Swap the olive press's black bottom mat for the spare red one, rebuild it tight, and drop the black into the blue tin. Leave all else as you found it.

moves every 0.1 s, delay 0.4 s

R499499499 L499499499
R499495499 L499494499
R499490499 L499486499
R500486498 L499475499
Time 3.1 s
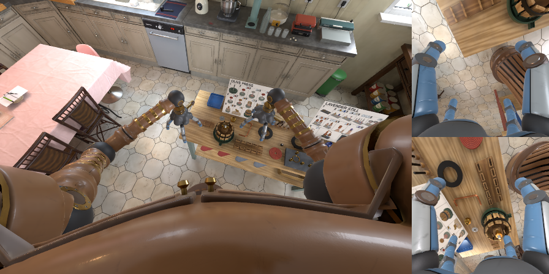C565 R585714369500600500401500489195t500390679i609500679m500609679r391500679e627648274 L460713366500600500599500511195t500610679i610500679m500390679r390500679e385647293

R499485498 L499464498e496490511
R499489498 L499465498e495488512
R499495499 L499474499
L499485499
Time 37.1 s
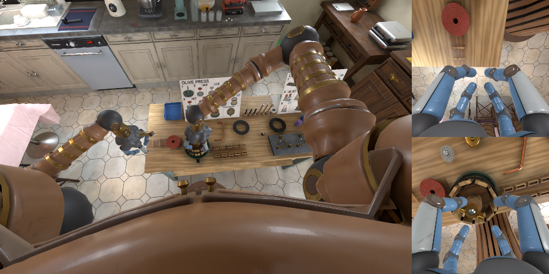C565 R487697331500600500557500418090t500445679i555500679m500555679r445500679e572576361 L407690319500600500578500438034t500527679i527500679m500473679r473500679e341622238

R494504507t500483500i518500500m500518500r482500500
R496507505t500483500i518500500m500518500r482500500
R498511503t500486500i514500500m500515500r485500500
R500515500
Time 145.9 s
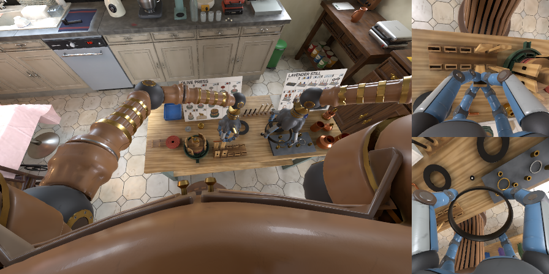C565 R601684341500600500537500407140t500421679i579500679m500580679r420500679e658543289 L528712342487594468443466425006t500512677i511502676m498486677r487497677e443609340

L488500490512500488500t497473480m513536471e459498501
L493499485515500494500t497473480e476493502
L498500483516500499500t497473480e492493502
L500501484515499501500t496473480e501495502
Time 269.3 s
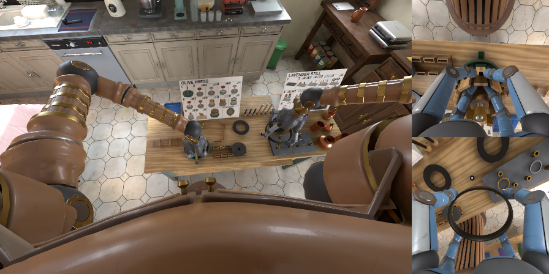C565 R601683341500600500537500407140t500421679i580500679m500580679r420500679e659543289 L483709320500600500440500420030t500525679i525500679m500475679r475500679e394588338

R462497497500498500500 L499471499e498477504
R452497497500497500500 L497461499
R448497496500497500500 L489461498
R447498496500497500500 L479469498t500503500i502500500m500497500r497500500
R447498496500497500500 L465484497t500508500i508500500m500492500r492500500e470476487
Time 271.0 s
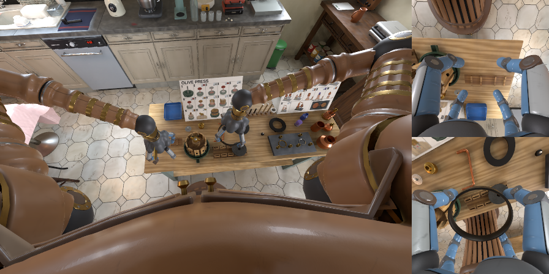C565 R530683337500600500550499413140t500420679i580500679m500580679r420500679e624568340 L435695317500600501439501421110t500565679i564500679m500436679r436500679e354560313

R450505496501497501500 L450509496500500501500e473523433
R453510496500497501500 L452510496e480523437
R459514498500497501500t499518499i467504496m498463495r536503495 L453509496e487517446
R472522498 L463507497e492514458
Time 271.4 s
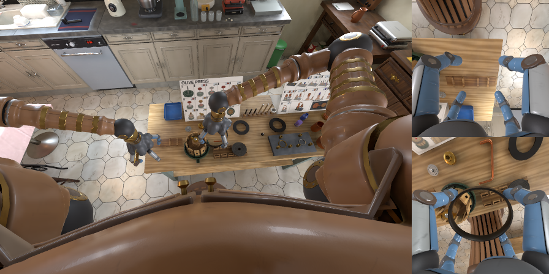C565 R508684336500600500553499415140t500421679i580500679m500580679r420500679e603576352 L413700315501600500438501422117t500569679i568500679m500431679r432500679e337563287

R486528499501499501500 L475504497e497507477
R497525499 L489501498e499500493
R502517499 L498499500
R502508500
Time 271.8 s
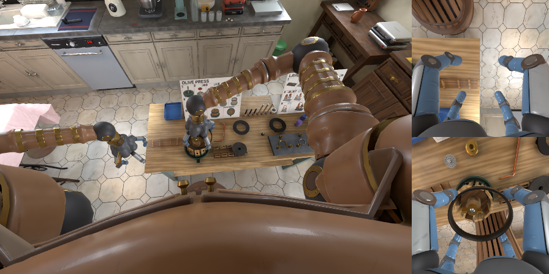C565 R487689335501600499557499418140t500421679i580500679m500580679r420500679e582583359 L391704314501600500438500422118t500569679i568500679m500431679r431500679e328571260

L501499499
L501500498500501500500
hold
L501499499
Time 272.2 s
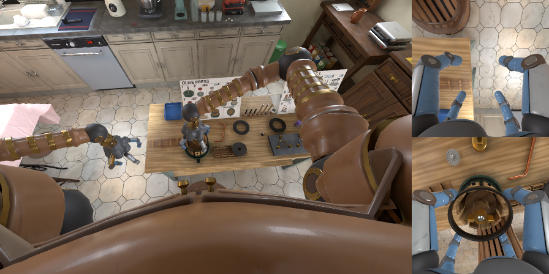C565 R483700335500600500558500419140t500421679i579500679m500580679r420500679e576590358 L384706313500600500438500422118t500569679i568500679m500431679r431500679e327573253

R502499499
hold
R502499499 L502498500
R504499499 L503498500
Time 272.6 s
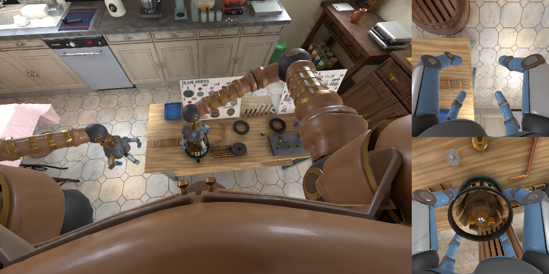C565 R482701335500600500558500419140t500421679i579500679m500580679r420500679e576591358 L384706313500600500437500422118t500569679i568500679m500431679r431500679e327573253

hold
L502499499
L502499499
hold
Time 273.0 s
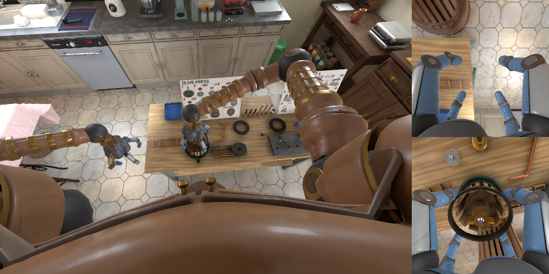C565 R483701335500600500558500418140t500421679i579500679m500580679r420500679e576591358 L384706314500600500437500422118t500569679i568500679m500431679r431500679e327573253

hold
R501500500
R501502500
R500503500
R500504500500501500500
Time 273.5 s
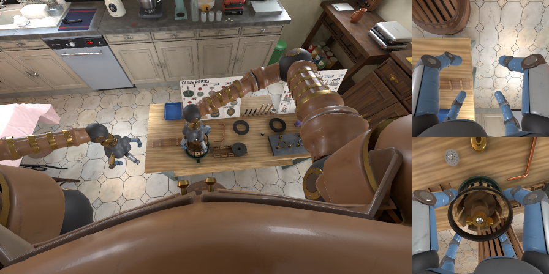C565 R483701335500600500558500418140t500421679i579500679m500580679r420500679e577591358 L385706314500600500437500422118t500569679i568500679m500431679r431500679e327573253

R501504500
R501502499500500500500
R501500499
hold
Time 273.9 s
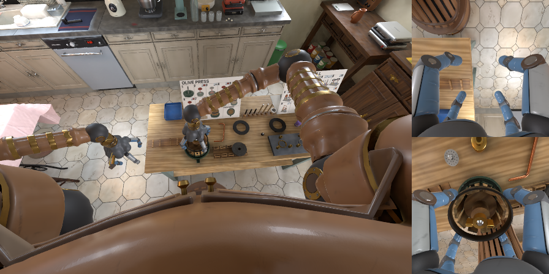C565 R483702335500600500558500418140t500421679i579500679m500580679r420500679e577592358 L385706314500600500437500422118t500569679i568500679m500431679r431500679e327573253

hold
hold
hold
hold
hold
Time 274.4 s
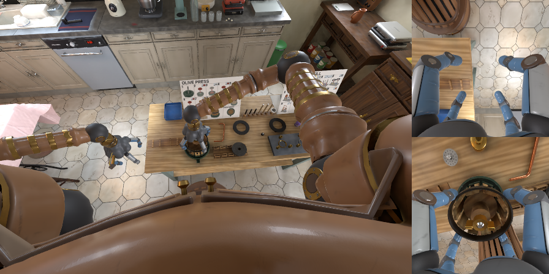C565 R483704335500600500557500418140t500421679i579500679m500580679r420500679e576593357 L385706314500600500437500422118t500569679i568500679m500431679r431500679e327573253

R500498499
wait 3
R502502500
R502505499
R501509499
R501511499
R501510499
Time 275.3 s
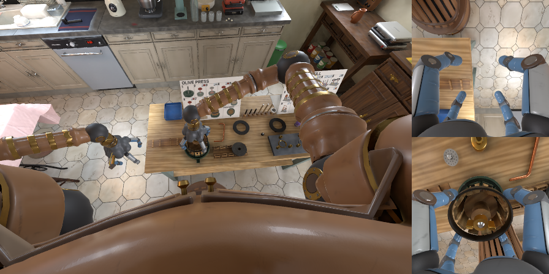C565 R483704335500600500557500418140t500421679i579500679m500580679r420500679e576593358 L385706314500600500437500422118t500569679i568500679m500431679r431500679e327573253

R501506499
R501502499
hold
hold
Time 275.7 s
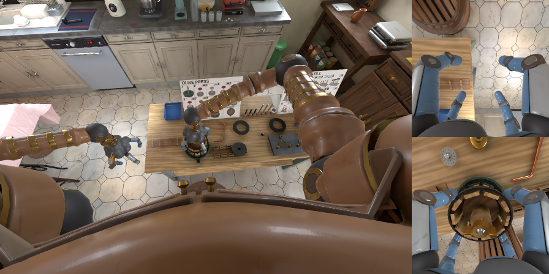C565 R483708335500600500557500418140t500421679i579500679m500580679r420500679e576595357 L385706314500600500437500422118t500569679i568500679m500431679r431500679e327573253

R501499499t499514500i475502498m499472498r528503498
Rt500505500i491501500m500490500r509501500
Rt500499500i501500500m500501500r499500500
Rt500499500i501500500m500501500r499500500
Rt500498500i501500500m500501500r499500500
R501499499t500498500i502500500m500502500r498500500
Rt500494500i505500500m500505500r495500500
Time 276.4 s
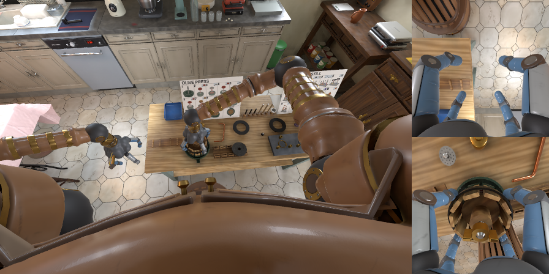C565 R483710335500600500557500418141t500420679i580500679m500581679r420500679e575597357 L385706314500600500437500422118t500569679i568500679m500431679r431500679e327573253

Rt500492500i509500500m500508500r492500500
Rt500494500i506500500m500506500r494500500
Rm500503500
hold
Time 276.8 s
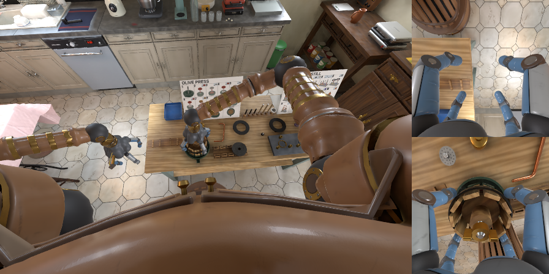C565 R483710336500600500557500418147t500417679i583500679m500584679r417500679e575597357 L385706314500600500437500422118t500569679i568500679m500431679r431500679e327573253

hold
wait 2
R501491499
R501483499
R502477499
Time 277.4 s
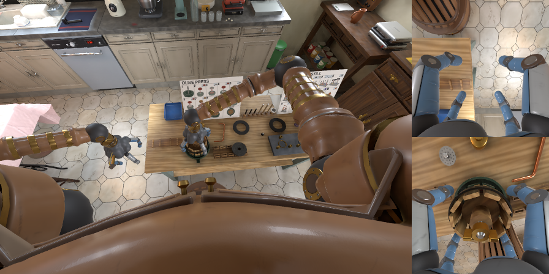C565 R483710336500600500557500418160t500410679i589500679m500590679r410500679e575597357 L385706314500600500437500422118t500569679i568500679m500431679r431500679e327573253

R503475499500501500500t500505500i497500500m500498500r502500500
R503480500t500510500i492500500m500492500r508500500
R504487499500502500500t500513500i488500500m500489500r512500500
R505491499t500508500i488500500m500489500r512500500
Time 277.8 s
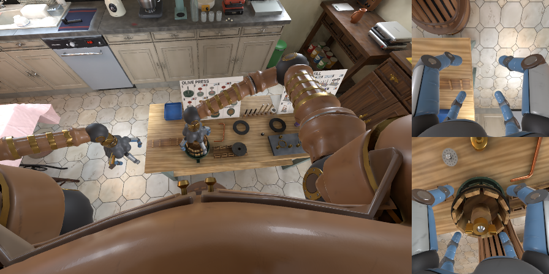C565 R483705336500600500557500418160t500410679i589500679m500590679r410500679e576595357 L385706314500600500437500422118t500569679i568500679m500431679r431500679e327573253

R505491499500502500500t500504500i488500500m500489500r512500500
R505491499500502500500t500502500i488500500m500489500r512500500
R506491500500502500500t500504500i488500500m500488500r512500500
R506492500500502500500t500507500i488500500m500488500r512500500e503492501
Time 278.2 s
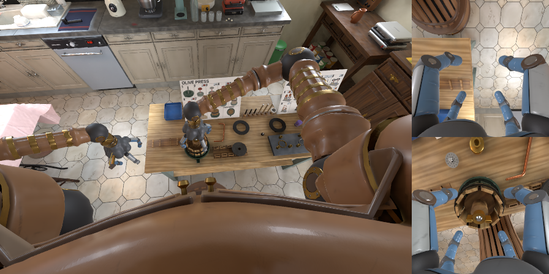C565 R484697336500600500555500417140t500421679i580500679m500581679r419500679e579590358 L385706314500600500437500422118t500569679i568500679m500431679r431500679e327573253

R506492499500502500500t500509500i488500500m500488500r512500500
R507492499499502500500t500511500i495500500m500488500r510500500
R507495499499502500500t500512500i495500500m500495500r505500500
R505503499500502500500t500512500i496500500m500496500r503500500
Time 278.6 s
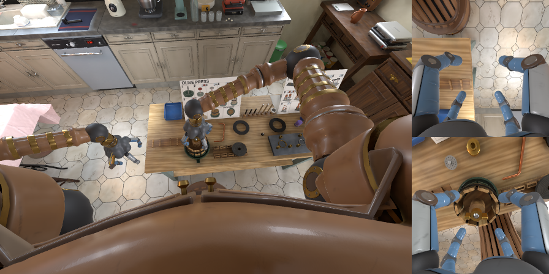C565 R486694336500600500553500415123t500426679i566500679m500568679r433500679e581588358 L385706314500600500437500422118t500569679i568500679m500431679r431500679e327573253

R504511499t500505499i489500498m500490498r510500498
R502513500t500502500i498500500m500498500r502500500
R501511499t500502500
R501506499t500502500
